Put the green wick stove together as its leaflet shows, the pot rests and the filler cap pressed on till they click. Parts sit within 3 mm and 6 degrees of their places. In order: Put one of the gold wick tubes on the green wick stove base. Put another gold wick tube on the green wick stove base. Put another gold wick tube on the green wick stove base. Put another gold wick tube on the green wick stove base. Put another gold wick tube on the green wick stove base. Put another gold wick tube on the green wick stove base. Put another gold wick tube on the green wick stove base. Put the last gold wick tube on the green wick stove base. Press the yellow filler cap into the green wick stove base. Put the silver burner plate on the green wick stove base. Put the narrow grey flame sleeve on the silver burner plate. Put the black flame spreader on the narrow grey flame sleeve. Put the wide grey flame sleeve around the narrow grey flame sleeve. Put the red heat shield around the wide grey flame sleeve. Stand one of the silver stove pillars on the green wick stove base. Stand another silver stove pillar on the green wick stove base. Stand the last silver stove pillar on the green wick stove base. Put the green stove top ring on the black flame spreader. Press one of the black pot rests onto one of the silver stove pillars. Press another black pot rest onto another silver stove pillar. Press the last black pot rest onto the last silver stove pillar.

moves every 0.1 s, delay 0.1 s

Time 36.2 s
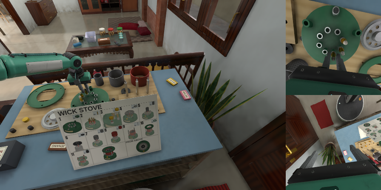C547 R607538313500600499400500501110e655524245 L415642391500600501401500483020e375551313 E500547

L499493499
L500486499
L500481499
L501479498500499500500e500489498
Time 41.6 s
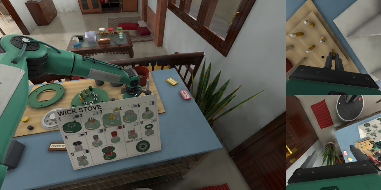C547 R607538313500600499400500501110e655524245 L488649370500600501442501418011e416548333 E500547

L499465499
L499462499
L498462499e495479495
L493467499500503500500e492481494
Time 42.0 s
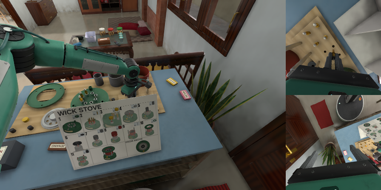C547 R607538313500600499400500501110e655523245 L487633370500600501442501419011e413539331 E500547

L485473499500507500500e486486493
L470478500500511500500e475490490
L457481500500513500500e465493486
L449486499500515500500e460497483
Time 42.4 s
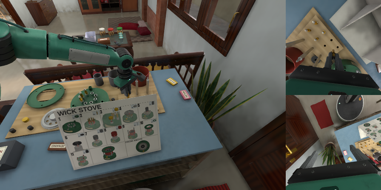C547 R607538313500600499400500501110e655523245 L476625370500600501431501428011e401534326 E500547

L447489499500516500500e462499482
L446492499500516501500e462501480
L446494500500515501500e464503479
L446497500500515501500e465505478
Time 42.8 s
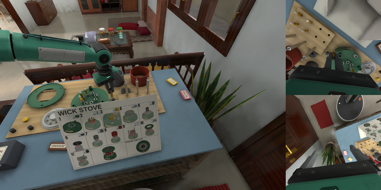C547 R607538313500600499400500501110e655524245 L453622371500600502416501446011e384534317 E500547

L446500499500516500500e468506478
L446503499500516500500
L447505499500515501500
L451509500500514501500
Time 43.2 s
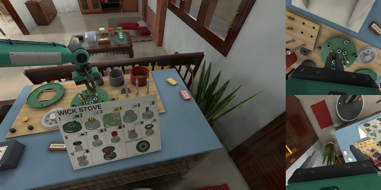C547 R607538313500600499400500501110e655524245 L431623371500600501405501467011e370537306 E500547

L459513499500513501500e483511486
L473517499500510501500e491509493
L486517499500506500500e498508500
L495512499500503500500
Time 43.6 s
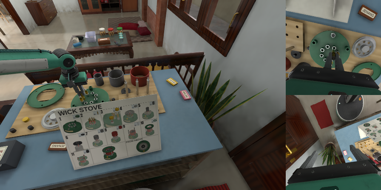C547 R607538313500600499400500501110e655524245 L418631372500600501402500483011e365541302 E500547

L499507499
hold
hold
hold
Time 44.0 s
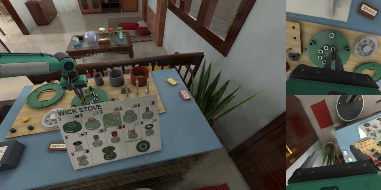C547 R607538313500600499400500501110e655524245 L418632372500600501401500483011e364542303 E500547

hold
hold
L500499500
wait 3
L500505499
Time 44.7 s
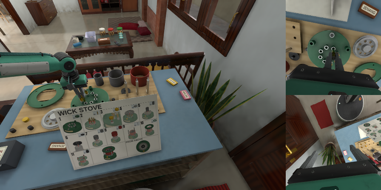C547 R607538313500600499400500501110e655524245 L418632372500600501401500483011e365542303 E500547

L499511499
L499512499
L500510499
L500510499
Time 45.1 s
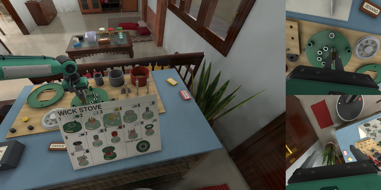C547 R607538313500600499400500501110e655524245 L418637372500600501401500483011e365544304 E500547

L500511499
L500511498e501512503
L499509499e499513501
L499505499e500508501
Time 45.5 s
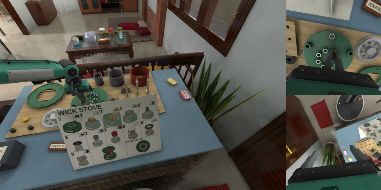C547 R607538313500600499400500501110e655524245 L418641372500600501401500483011e365548304 E500547

Le501502501
hold
hold
L500500499500500500510
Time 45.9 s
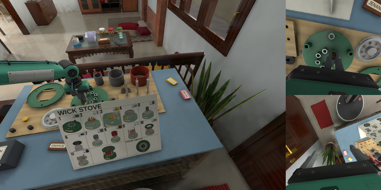C547 R607537313500600499400500501110e655523246 L418641372500600501401500483011e365548304 E500547

L500500499500500500509
hold
hold
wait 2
L499498499
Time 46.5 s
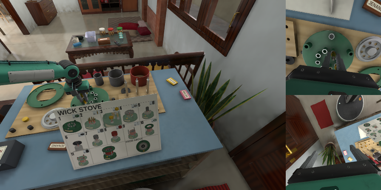C547 R607537313500600499400500501110e655523245 L418641372500600501401500483020e365548304 E500547

L499493499
L500487499
L500481499
L501478499
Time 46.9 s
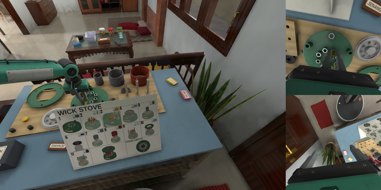C547 R607537313500600499400500501110e655523245 L418638372500600501401500483020e364546303 E500547

L507481500
L515487502
L528493505
L539498507500500500511e525496524
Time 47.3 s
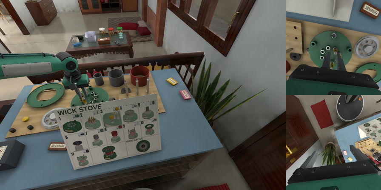C547 R607537313500600499400500501110e655523246 L423631373500600501401500483020e367544306 E500547

L546502507
L550504508
L551507508
L551508509e540504528
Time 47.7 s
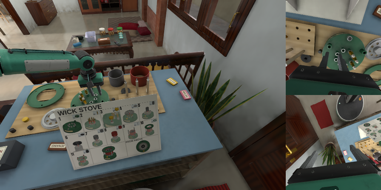C547 R607538313500600499400500501110e655523245 L443633376500600501401500483031e381545317 E500547

L551509509
L550509508
L550510508
L550510508e544510519
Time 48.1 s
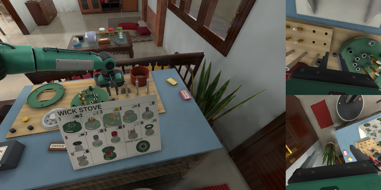C547 R607538313500600499400500501110e655524245 L465637380500600501401500483031e399549327 E500547

L550511508e546510517
L548510508e546514515
L545510507e542516511
L540509506e539514508
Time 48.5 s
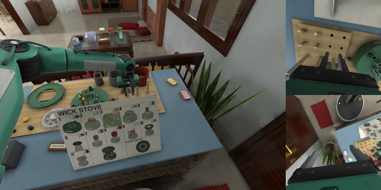C547 R607538313500600499400500501110e655524245 L487642384500600501402500483031e418554333 E500547

L530507505e533511506
L521505504e524508503
L513503502
L507501500
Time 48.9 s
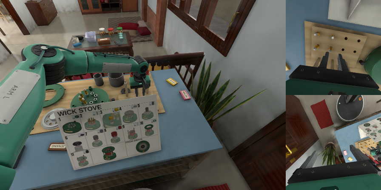C547 R607538313500600499400500501110e655524245 L499645386500600501401500483031e428557335 E500547

hold
hold
hold
hold
hold
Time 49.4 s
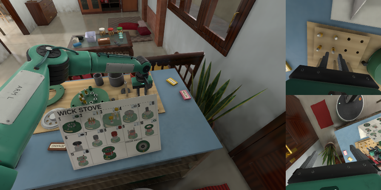C547 R607538313500600499400500501110e655523245 L500646386500600501401500483031e429557335 E500547

hold
L498499499
hold
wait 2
L499507499
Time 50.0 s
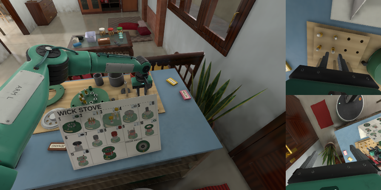C547 R607538313500600499400500501110e655523245 L500646386500600501401500483031e429557335 E500547

L499515499
L499521499
L499521499
L499516499
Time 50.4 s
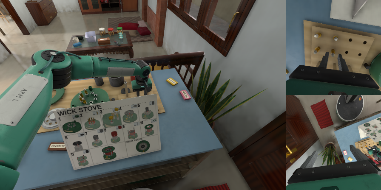C547 R607538313500600499400500501110e655523245 L500654386500600501401500483031e430563335 E500547

L499509499
L499504499
hold
L499499499
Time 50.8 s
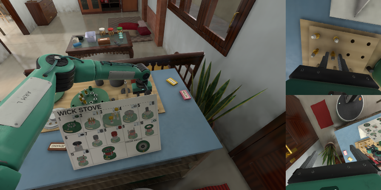C547 R607538313500600499400500501110e655523245 L500657386500600501401500483031e430565335 E500547

L499498499500500500470
hold
L499499499
hold
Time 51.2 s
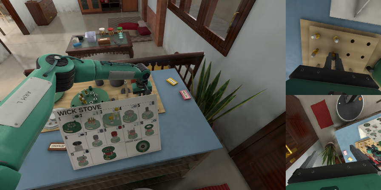C547 R607538313500600499400500501110e655523245 L500656386500600501401500483011e430565335 E500547

L499498499
L499494499
L499489499e501492500
L499484499
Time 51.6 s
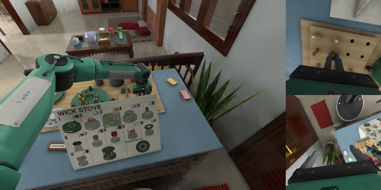C547 R607538313500600499400500501110e655523245 L500655386500600501401500483011e430563335 E500547

L498480499
L491477499
L482473500
L470473500
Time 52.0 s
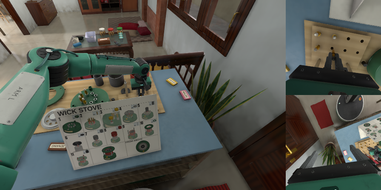C547 R607538313500600499400500501110e655524245 L496645386500600501401500483011e425557335 E500547

L459474501e468481494
L452478502
L451480503
L450483502
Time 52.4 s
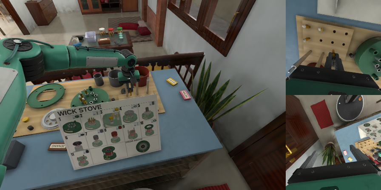C547 R607538313500600499400500501110e655524245 L475635388500600501401500483011e409550331 E500547

L449484502e466490487
L448486502e466492485
L449487502e468496485
L448490502e471496485
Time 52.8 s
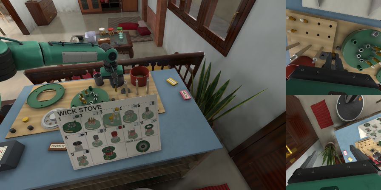C547 R607538313500600499400500501110e655524245 L456630390500600501401500483011e393547325 E500547

L447491503e473497485
L447493503e474499484
L449495502
L455499501
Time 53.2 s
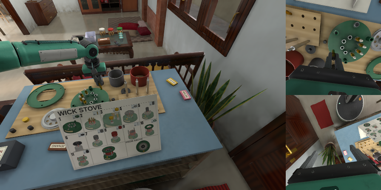C547 R607538313500600499400500501110e655524245 L434627391500600501401500483011e381545318 E500547

L463503501
L475508501
L487511500
L496509499
